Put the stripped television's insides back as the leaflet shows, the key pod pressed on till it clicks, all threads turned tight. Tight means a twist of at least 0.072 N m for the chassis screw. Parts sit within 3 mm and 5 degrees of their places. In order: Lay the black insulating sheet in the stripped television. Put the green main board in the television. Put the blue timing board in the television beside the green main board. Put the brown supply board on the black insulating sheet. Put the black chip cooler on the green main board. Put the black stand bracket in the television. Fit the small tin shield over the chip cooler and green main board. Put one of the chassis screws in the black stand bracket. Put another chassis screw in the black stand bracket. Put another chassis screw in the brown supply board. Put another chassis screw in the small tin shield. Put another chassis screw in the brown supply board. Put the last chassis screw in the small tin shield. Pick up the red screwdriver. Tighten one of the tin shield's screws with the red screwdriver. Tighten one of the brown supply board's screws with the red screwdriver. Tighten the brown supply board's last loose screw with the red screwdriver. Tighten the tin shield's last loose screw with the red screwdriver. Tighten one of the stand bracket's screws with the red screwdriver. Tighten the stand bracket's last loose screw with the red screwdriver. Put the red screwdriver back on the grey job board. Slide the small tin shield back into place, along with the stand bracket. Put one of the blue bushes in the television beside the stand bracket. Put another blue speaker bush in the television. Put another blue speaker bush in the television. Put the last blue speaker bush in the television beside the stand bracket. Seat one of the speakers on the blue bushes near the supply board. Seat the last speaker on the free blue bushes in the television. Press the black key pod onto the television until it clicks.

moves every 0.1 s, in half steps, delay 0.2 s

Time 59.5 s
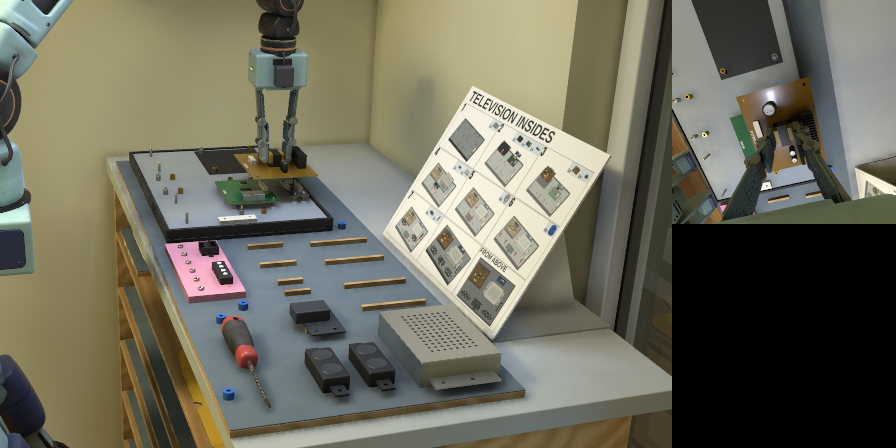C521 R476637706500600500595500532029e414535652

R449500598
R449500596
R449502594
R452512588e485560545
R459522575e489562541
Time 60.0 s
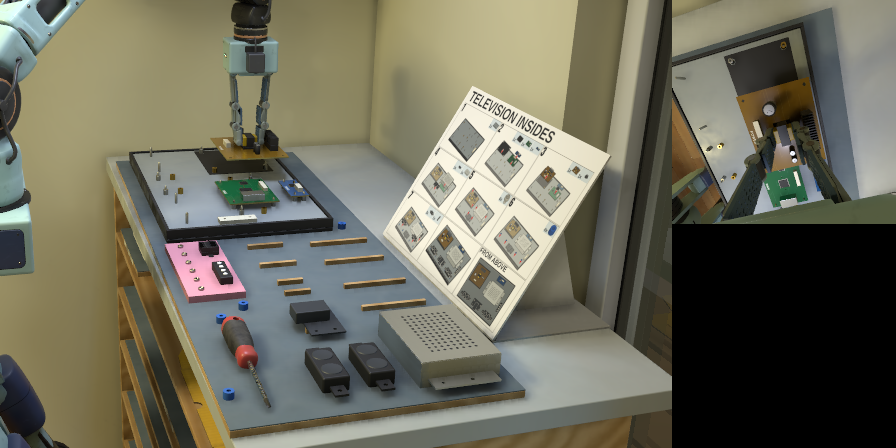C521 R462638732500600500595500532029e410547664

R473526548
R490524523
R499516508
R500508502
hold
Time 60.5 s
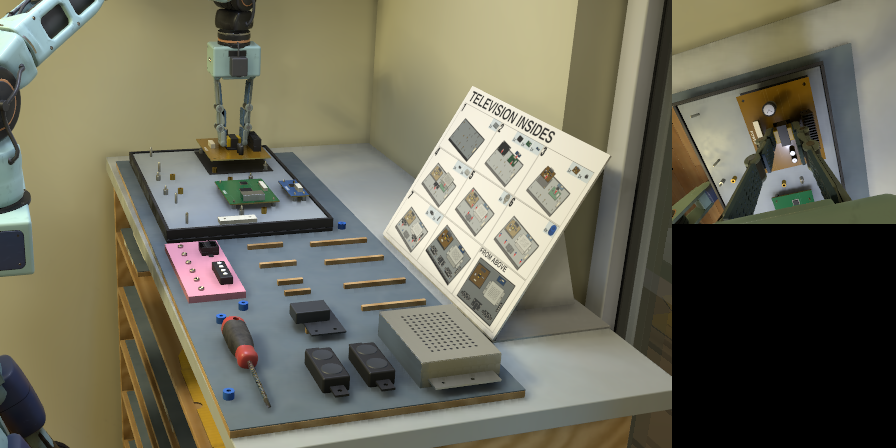C521 R455644744500600501595500532029e409558670

hold
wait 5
R500500498
R500502498498502498500
R500504500
R500508500
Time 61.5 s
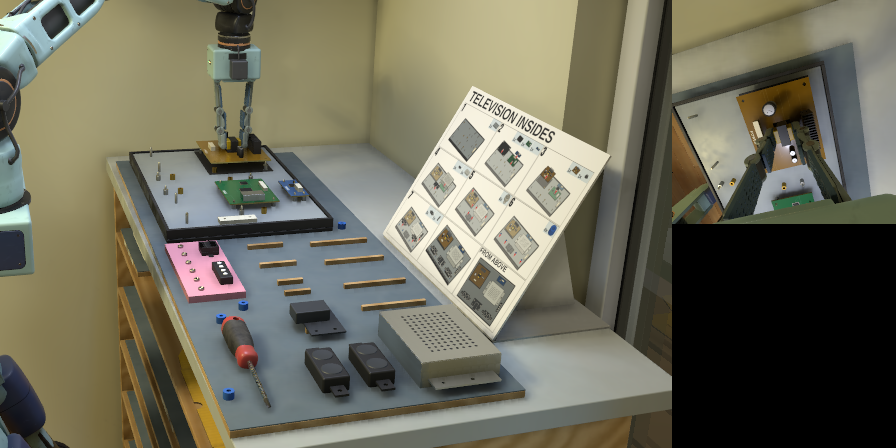C521 R455644744500600500595500531029e409558671

R500510500
R500510500
R500510498
hold
hold
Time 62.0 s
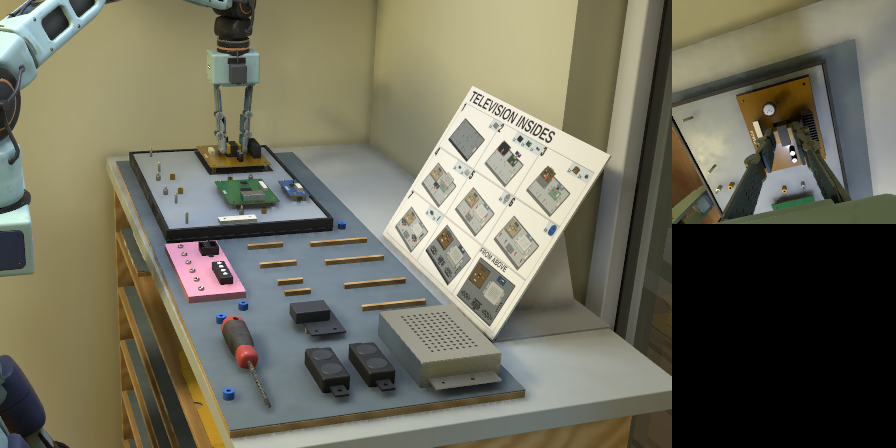C521 R455647744501600500595499531029e409559671

R500498500500500500500
hold
hold
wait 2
R500500500500500500510
R500500500500500500508
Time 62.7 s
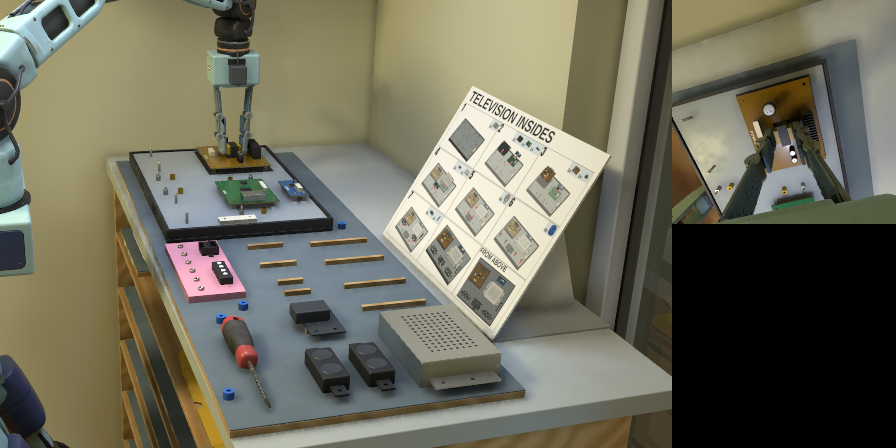C521 R455647744501600500595499531029e409559671

hold
hold
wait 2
R502492500
R502480500
R502462496
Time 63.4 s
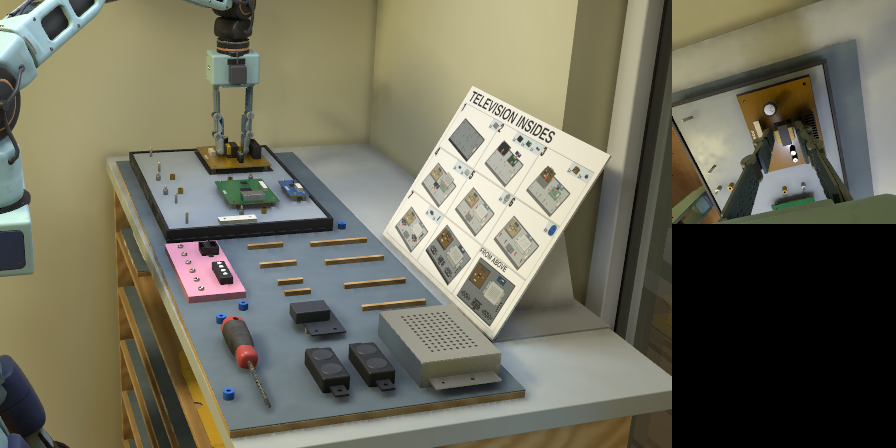C521 R455647744501600500595499531037e409559671

R499450486500504500500
R499454456500514500500
R501468426500524500500
R501480404498534500500
R501490396498540500500
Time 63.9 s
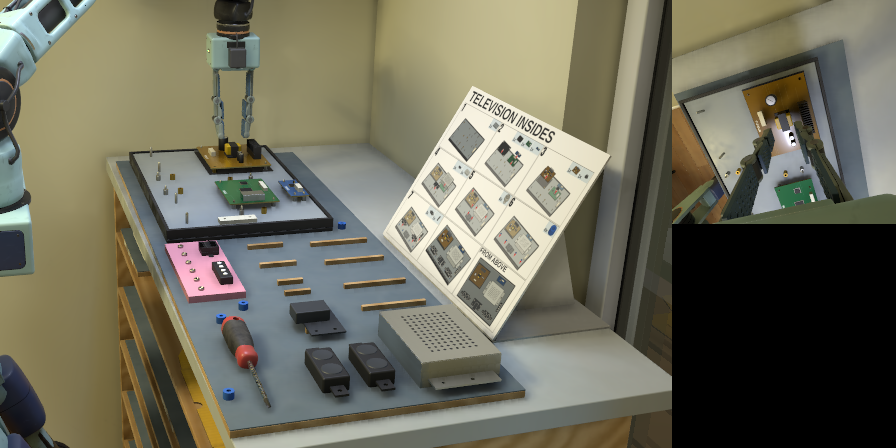C521 R456637737501600501597499524037e406545665

R500498392498542500500e469432452
R500498388498544500500
R500498390498542500500
R500500392498542502500
R500500390498544502500
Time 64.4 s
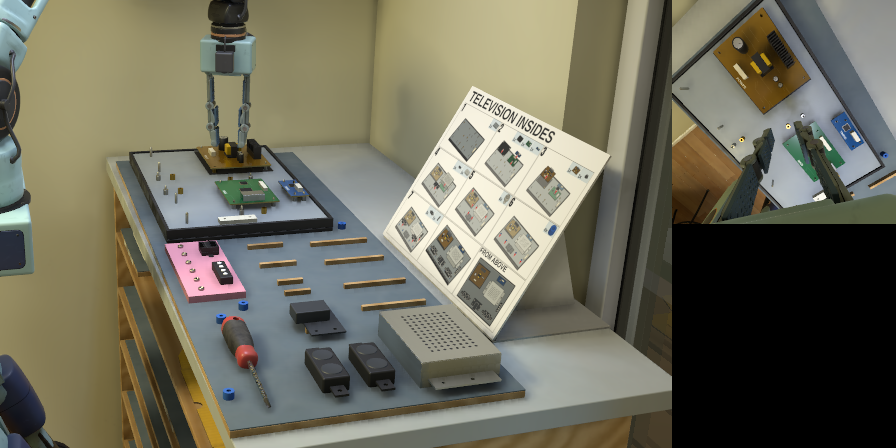C521 R456635708501600501599499486037e398526650

R502500390498544500500
R500500392498542500500e483468457
R500500392498542500500e483472457
R502500392498542500500
R502500392498542500500
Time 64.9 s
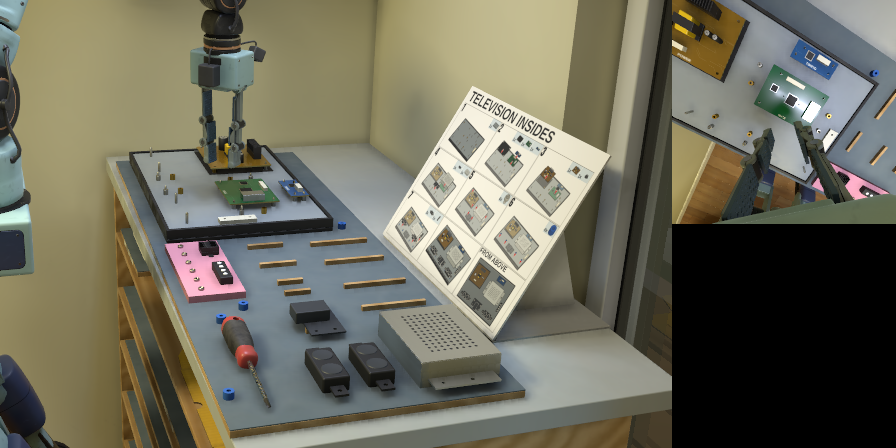C521 R456635674501600501583500444037e394515636

R502500390498542500500
R500500390498544500500
R500504394498542502500
R503510396498542502500
R502530410498538500500e510500493
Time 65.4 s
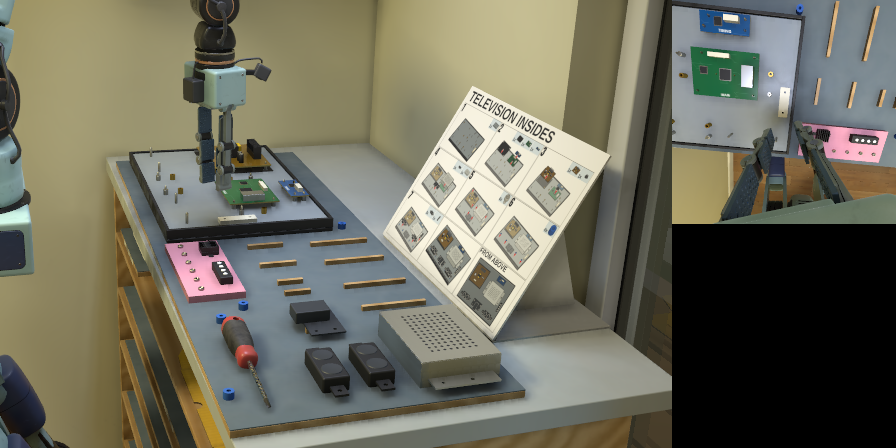C521 R457635647501600501557500417037e393509622

R501548430498530500500
R501550456498520500500
R501542480498508500503
R500526496
hold
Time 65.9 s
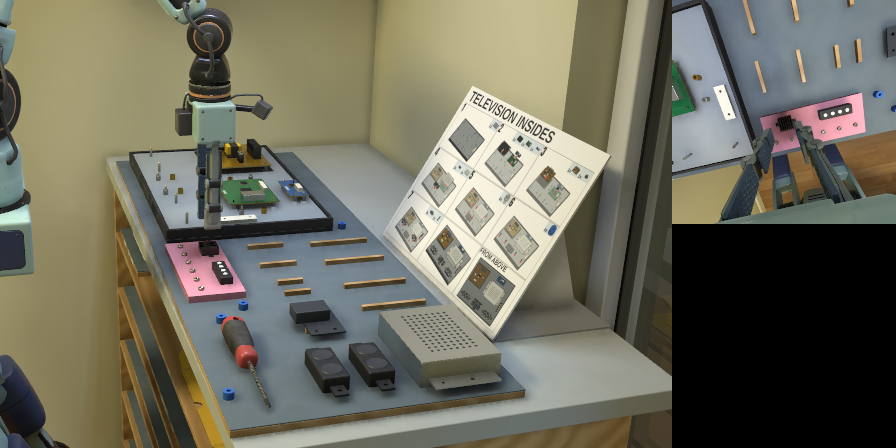C521 R457645628500600501532501405037e399511624

R500502500
hold
hold
hold
hold
hold
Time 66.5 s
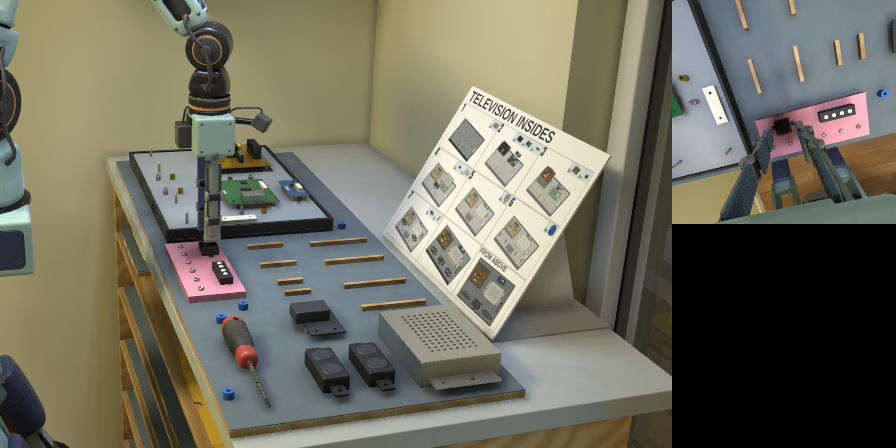C521 R457647628500600500532500405040e399511625

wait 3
R500514502
R500528502500502498500
R500530502
R500524500
R500514500
hold
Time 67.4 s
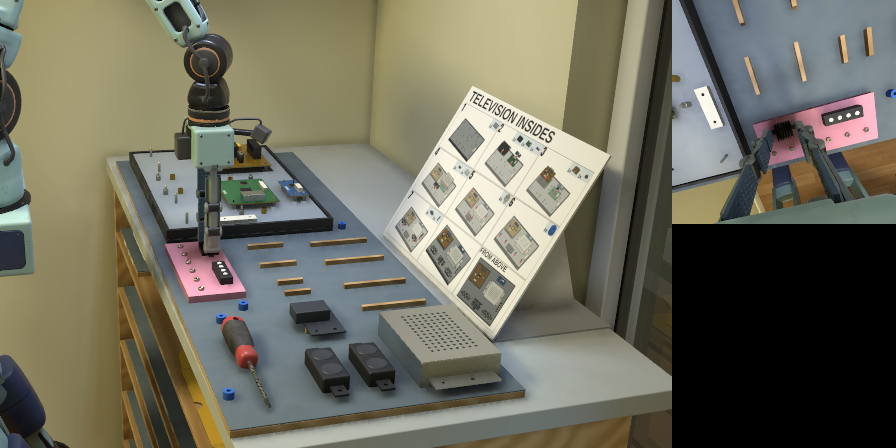C521 R457653628501600500531499405040e403514628

hold
R500500500502500500481
hold
hold
hold
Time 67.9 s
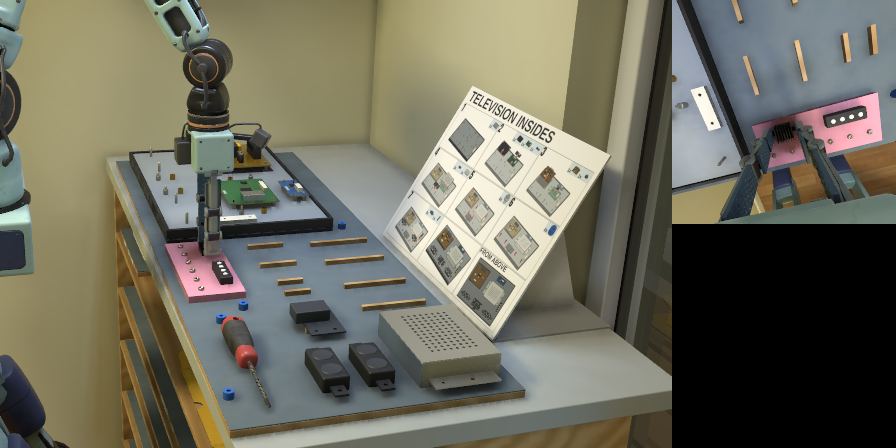C521 R457654628501600501531500405031e404514628

hold
hold
R500498500500500500492
hold
R500500500
hold
